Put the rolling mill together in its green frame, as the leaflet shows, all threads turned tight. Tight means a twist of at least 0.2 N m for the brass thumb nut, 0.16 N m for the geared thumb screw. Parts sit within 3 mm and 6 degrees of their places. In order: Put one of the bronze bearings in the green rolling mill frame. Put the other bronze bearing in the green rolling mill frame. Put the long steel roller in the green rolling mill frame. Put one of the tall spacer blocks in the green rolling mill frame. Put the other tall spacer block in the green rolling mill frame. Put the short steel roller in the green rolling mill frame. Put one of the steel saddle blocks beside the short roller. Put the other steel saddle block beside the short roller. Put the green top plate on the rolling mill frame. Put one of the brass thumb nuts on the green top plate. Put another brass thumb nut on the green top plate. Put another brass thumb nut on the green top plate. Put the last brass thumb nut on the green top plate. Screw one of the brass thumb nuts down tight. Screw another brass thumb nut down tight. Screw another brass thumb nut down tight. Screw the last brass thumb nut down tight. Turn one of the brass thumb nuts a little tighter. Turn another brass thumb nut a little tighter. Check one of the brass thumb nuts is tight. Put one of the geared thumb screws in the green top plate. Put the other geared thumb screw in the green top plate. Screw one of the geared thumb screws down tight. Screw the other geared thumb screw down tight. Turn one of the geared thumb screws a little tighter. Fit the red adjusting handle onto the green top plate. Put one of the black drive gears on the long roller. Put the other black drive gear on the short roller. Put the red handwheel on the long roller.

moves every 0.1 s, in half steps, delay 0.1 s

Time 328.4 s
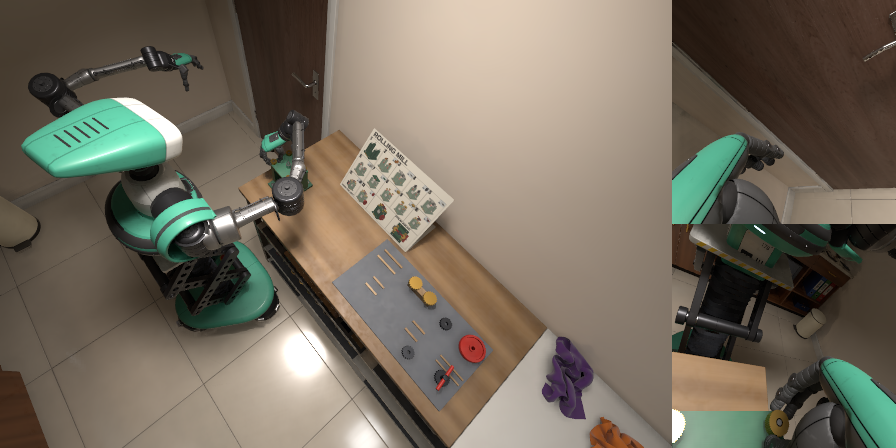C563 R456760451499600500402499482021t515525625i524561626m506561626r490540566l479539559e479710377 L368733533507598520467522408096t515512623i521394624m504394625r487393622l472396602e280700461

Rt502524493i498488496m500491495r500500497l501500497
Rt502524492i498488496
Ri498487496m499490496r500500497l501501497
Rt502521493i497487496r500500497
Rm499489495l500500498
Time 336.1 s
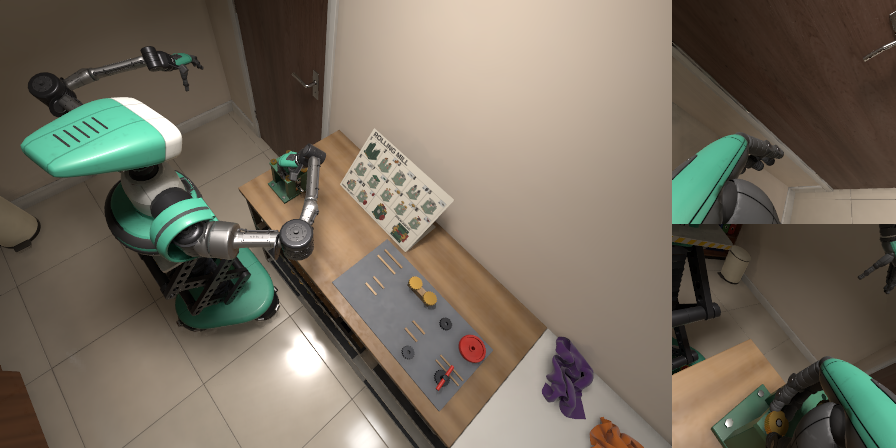C563 R473759432499600502413498549017t515528624i525560626m507560625r490540560l479540555e489707340 L368733533507598520467521408096t515512623i521394624m504394625r487393622l472396602e280700461

Rt503520493i497487495m499490495r500501497l500500498
R501500499500504500500m500491496l500501498
R501500499500512500500
R504500496499532499500t503523492i496485494m500489495r499501499l500501499
R510500490499558499500t504526491i496484494m499488495l500501499
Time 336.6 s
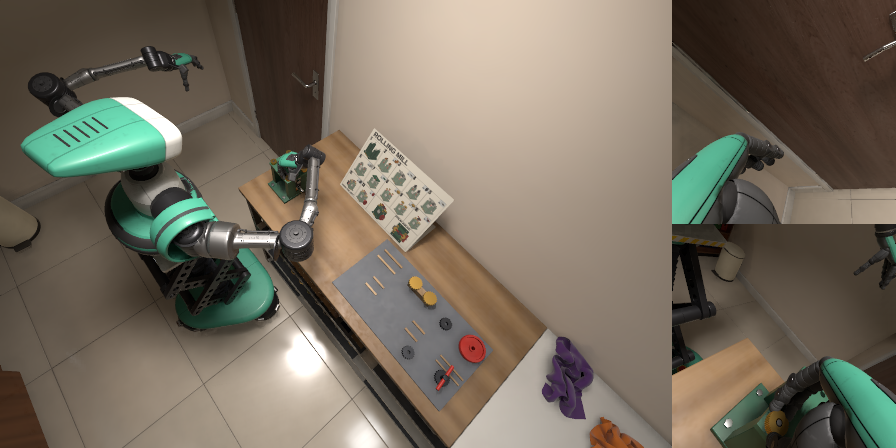C563 R473759432499600502417498555017t514528624i525560626m506560625r490541557l479541552e489707339 L368733533507598520467521408096t515512623i521394624m504394625r487393622l472396602e280700461

R512500483500578500500t505529489i496482493m499486493r500501499e490480427
R511500479501586499500i496480492m499484492r500501499
R509500478500582500500t506525490m499481491r500502499
R506500480500574500500t508522491i494478491m499478490
R505500482500568500500t507523491i494481493m500480491
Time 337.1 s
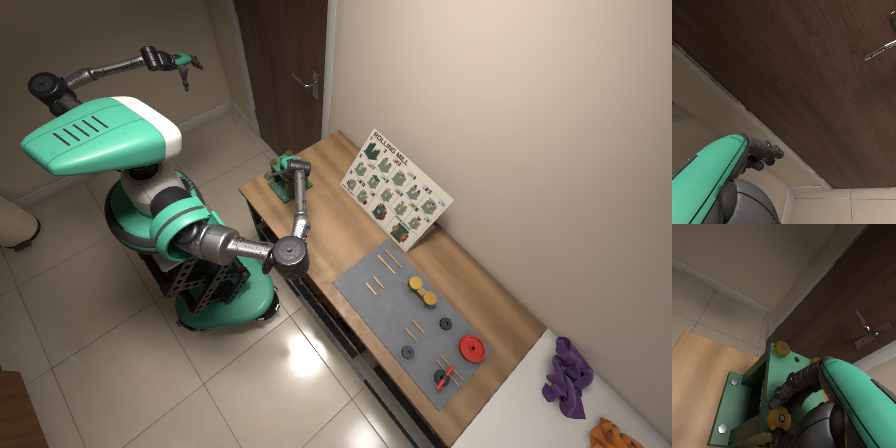C563 R473759430500600503470497595015t511535622i527562626m505566627r490543556l478542551e486703324 L367733534507598520467521408096t515512623i521394624m504394625r487393622l472396602e280700461

R503500483499568499500t507524490i493478492m501478490
R505500482499566499500
R505502485499564499500t506519492m500472488
R508504485497562500500t507518492m501472489
R509506483497562500500e505488520
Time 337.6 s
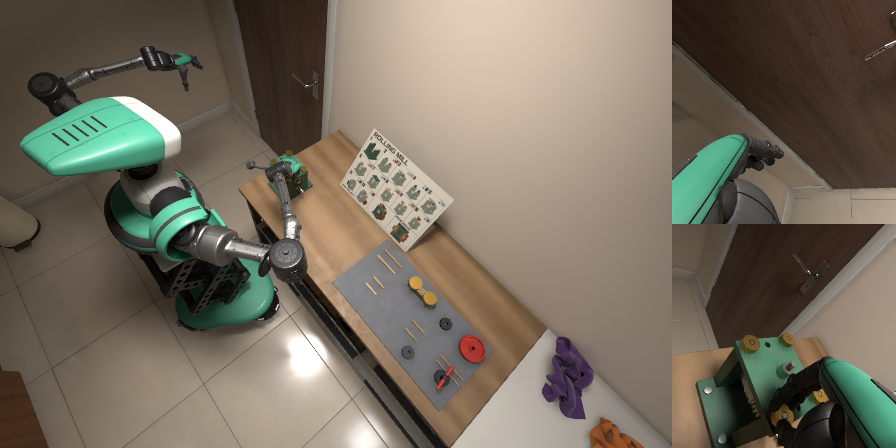C563 R471758429501600503526496597006t511545619i525560626m505573629r490543556l478542551e485701320 L367733534507598520467521408096t515512623i521394624m504394625r487393622l472396602e280700461

R508506482497560500500e506486527
R508506479497558500500e506490536
R509506478497546500500e505496528
R511506476497526500500e501496513
hold
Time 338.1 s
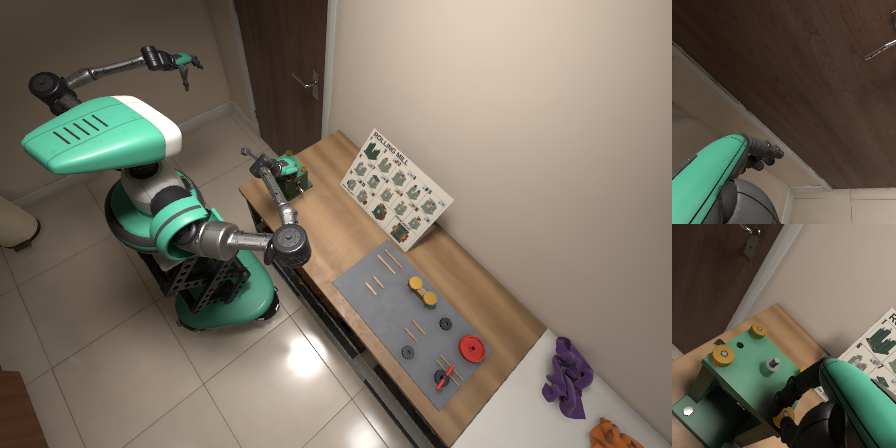C563 R469758430501600503562496578004t508547618i524556626m509575630r490543556l478542551e487698329 L367733535507598520467521408096t515512623i521394624m504394625r487393622l472396602e280700461

hold
hold
R510506485t505505498i498492497m497483495
R510504493t500499500i500501500m500499500
R510496505m500501500
R512486513t500498500i500504501m500502500
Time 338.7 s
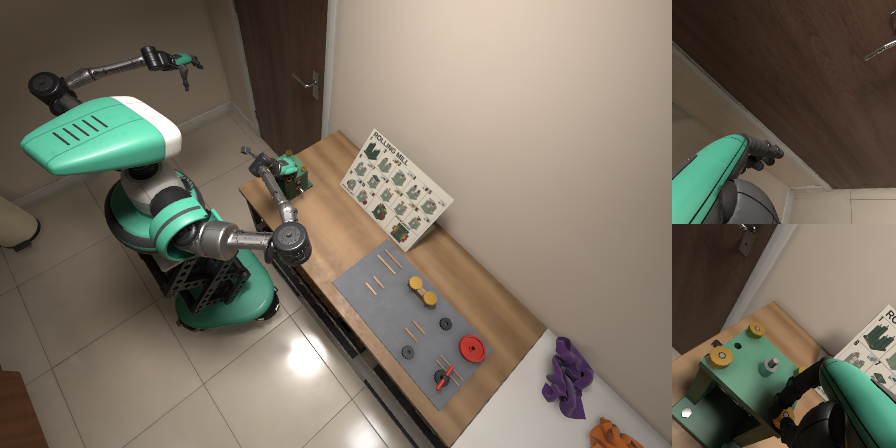C563 R470758430502600503565497576003t508547618i524553625m510576630r490543556l478542551e487697331 L367733534507598520467521408096t515512623i521394624m504394625r487393622l472396602e281699461

R519472509t500498500i500505500m500502499
R523466501t500498500i501507501m500503499
R513478496t502487504i500514500m499503498r500498504l500499503
R503490497t504484505m497497497r500499503
Rt505485505i499508500m497493498r500498507l501498506
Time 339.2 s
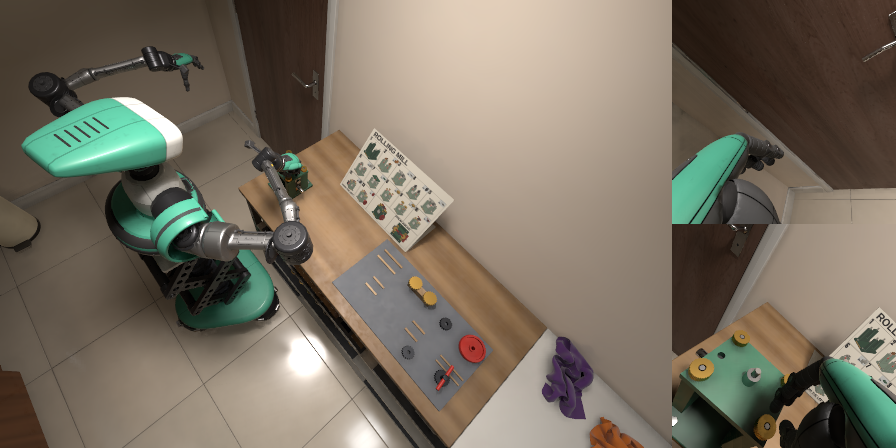C563 R473753431501600502566498575015t508541619i525562625m510579629r490543557l478541552e487695332 L368733533507598520467521408096t515512623i521394624m504394625r487393622l472396602e281699461

Rt504491503m498493498r500499504
R501498501500496500500t503495501m499495499r500500504l500500503
R507490504500480500500t502497501r500500502l500500502
R510480507500462500500r500500502l500500502
R515470510500444500500m500499500e494498467
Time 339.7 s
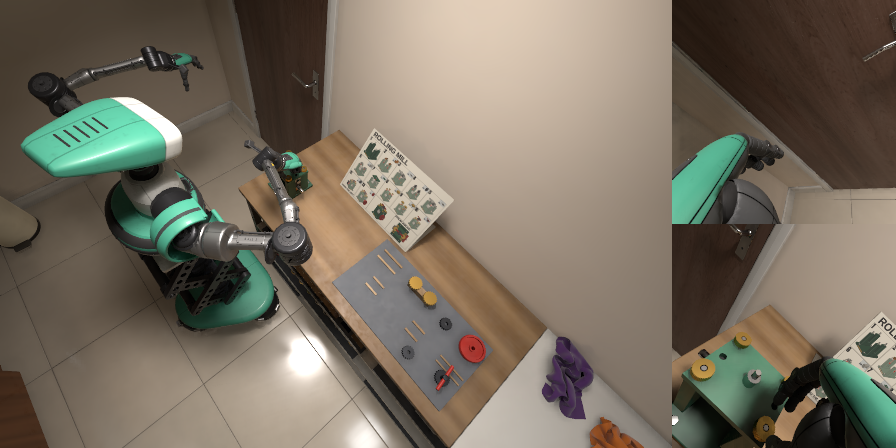C563 R474752432501600502561498579031t514525624i524570625m506571626r490541564l478540558e487696331 L368733533507598520467521408096t515512623i521394624m504394625r487393622l472396602e280699461

R518466513500430500500r500499501
R521468516500424500500r500499501
R521476516501422501500
R522486518501422501500r500500501
R522496518501422501500
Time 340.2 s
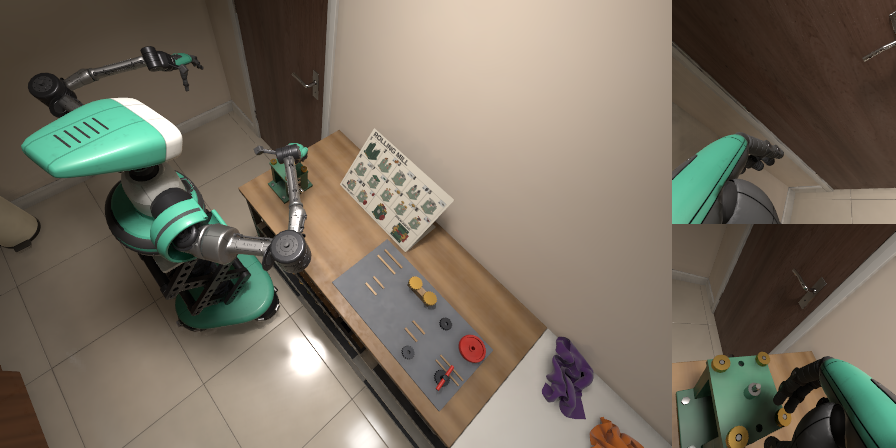C563 R478744435501600501504498600031t515524625i524570625m506570626r490540566l478540559e486697327 L368733533507598520467522408096t515512623i521394624m504394625r487393622l472396602e280700461

R521502519500420500500
R519506518501420499500e509522563
R518516519501420501500e506520577
R519528518501422501500e501522584
R518538516500426500500e495524586
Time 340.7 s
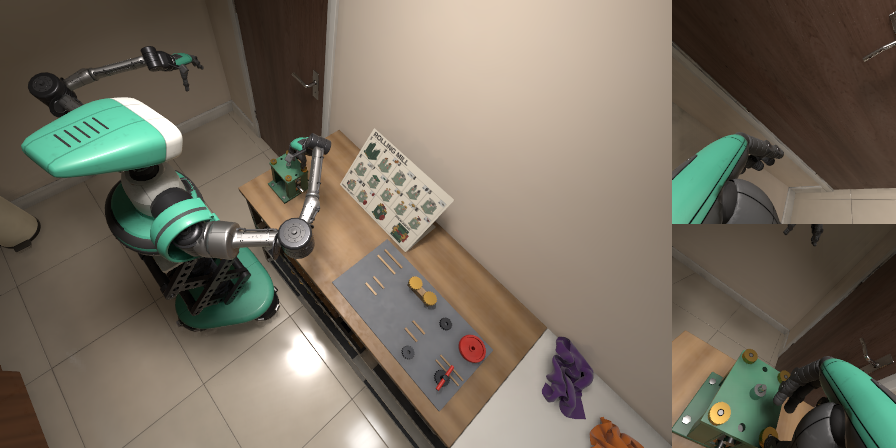C563 R484745440499600502437498578031t515524625i524570625m506570626r490540566l478540559e489703341 L368733533507598520467522408096t515512623i521394624m504394625r487393622l472396602e280700461

R515538516501434499500
R511544512501450499500
R508544506500470497500
R504528502499486499500
hold
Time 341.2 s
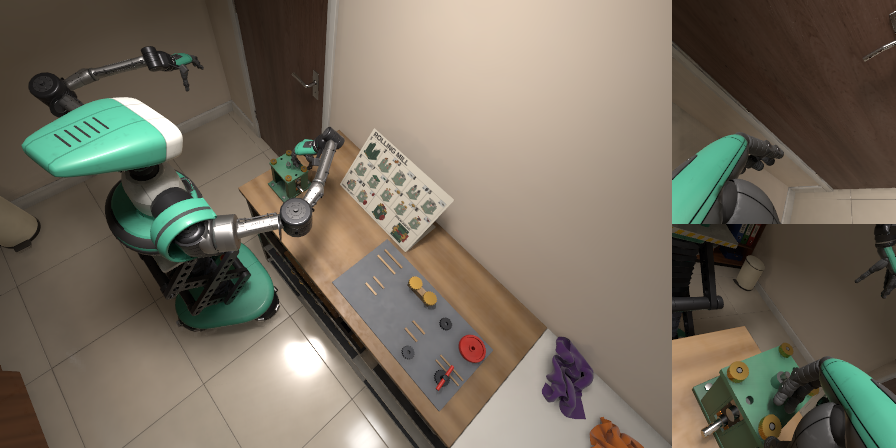C563 R487756444499600501407498536031t515524625i524570625m506570626r490540566l478540559e487710359 L368733533507598520467521408096t515512623i521394624m504394625r487393622l472396602e280700461

hold
hold
R500508500
R499514501
hold
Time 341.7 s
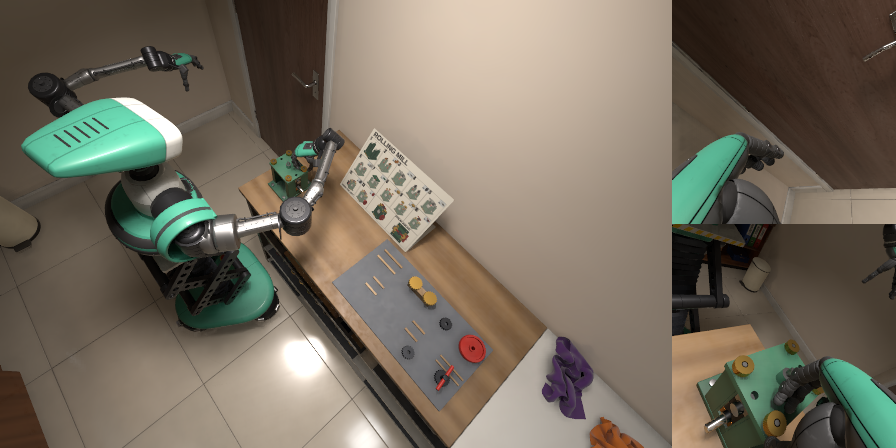C563 R487759444499600501406499534031t515524625i524570625m506570626r490540566l478540559e486710360 L368733533507598520467521408096t515512623i521394624m504394625r487393622l472396602e280700461

R500502500
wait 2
Rt500506500i500495500m500494500
hold
Rt500506500i500495500m500494500
Rt500500499i500495500m500494500
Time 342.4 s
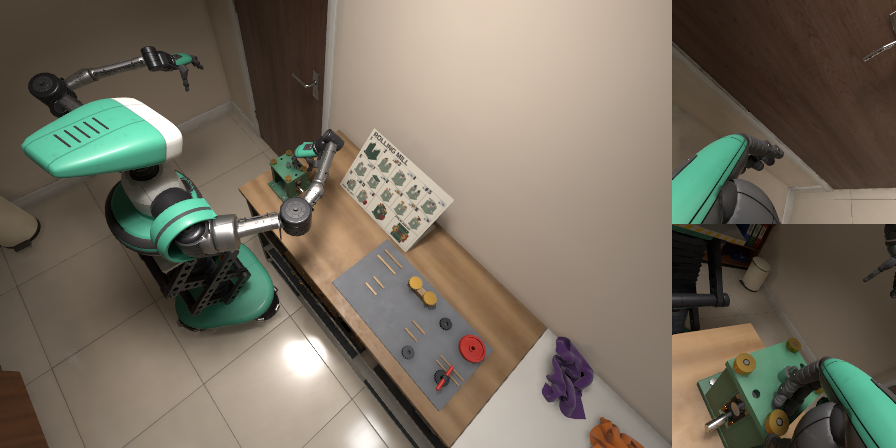C563 R487759444499600501406499534024t515527625i524566625m506566626r490540566l478540559e486711360 L368733533507598520467521408096t515512623i521394624m504394625r487393622l472396602e280700461

Ri500495500m500494500
Rt501502500i500499500m500499500
Rt502515497i499496498m500495497r500500499l501500499
Rt503527492i498491497m499491495r500500497l501500498
Rt504533487i498486495m499486493l501500497
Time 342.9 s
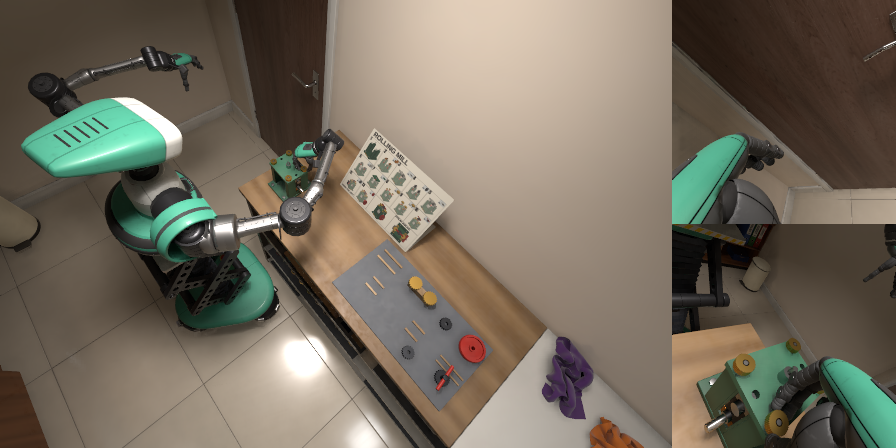C563 R487759444499600501406499534021t515527625i524563626m506562626r490540566l478540559e486711360 L368733533507598520467521408096t515512623i521394624m504394625r487393622l472396602e280700461

Rr500500497
Ri497484494m500485493r500500497l500500498
Rr500500497l500500498
Rm499485493r500500497l500500498
hold
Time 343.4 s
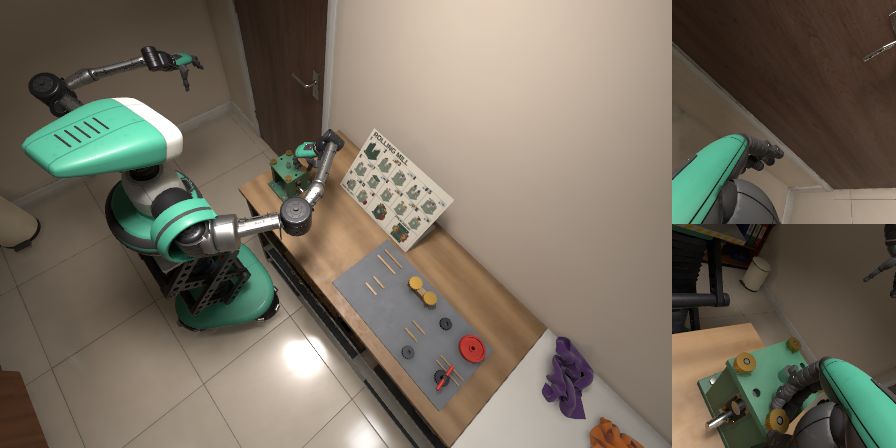C563 R487759444499600501406499534017t515530624i524562625m507561625r490540561l479540555e486711360 L368733533507598520467521408096t515512623i521394624m504394625r487393622l472396602e280700461

Rr500501497l500501498
R497500500500516500500
R497500500500546500500e510492447
R499498501501566499500t503531487i498485495r500501498l500501498
R500498500501574499500
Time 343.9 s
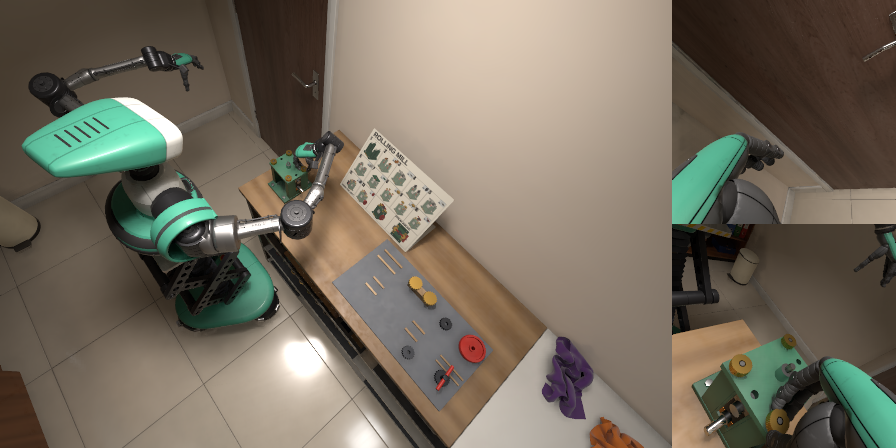C563 R487759444499600501412499548016t515530624i524562625m505560625r490541558l479541553e487710356 L368733533507598520467521408096t515512623i521394624m504394625r487393622l472396602e280700461

R500498500501574501500
R500498500501574501500r499502499e502478441
R500500497500578500500
R500500489500582500500
R499500482501582501500
